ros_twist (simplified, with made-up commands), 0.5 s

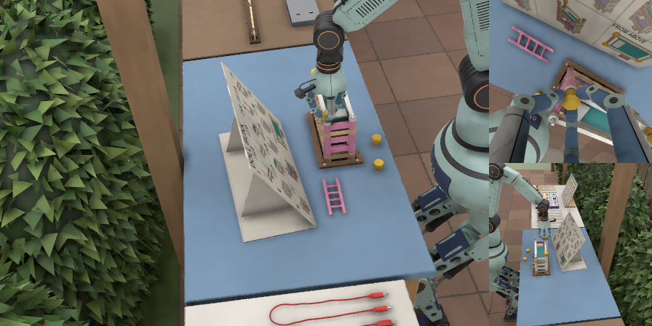R 336 -64 181, 0 0 -100, -1 -100 0, 19, tips 0 -17 146, 18 7 147, -13 10 146. Base. Camera 548 1048 1164, 1 -70 -71, -99 8 -10

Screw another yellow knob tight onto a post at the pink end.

twist: {linear: {x: 0.001, y: 0.000, z: 0.002}, angular: {x: 0.00, y: 0.00, z: 0.16}}
gripper: {position: 0.013}
thumb: {thumb_x: -0.002, thumb_y: -0.042, thumb_z: 0.022}
index: {index_x: 0.075, index_y: 0.010, index_z: 0.044}
middle: {middle_x: -0.045, middle_y: 0.046, middle_z: 0.038}
cmd_vel: {linear: {x: 0.000, y: 0.000}, angular: {z: 0.000}}
